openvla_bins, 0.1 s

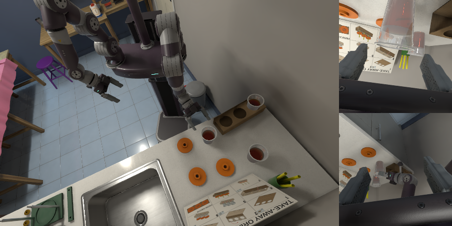R -286 -113 889, 68 37 63, 2 -87 49, 94. L 187 61 932, 57 82 -1, 82 -56 14, 94. Base. Camera 998, -18 -49 -85

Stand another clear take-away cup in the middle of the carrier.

128 128 128 128 128 128 255 132 138 133 120 133 127 255 128 128 128
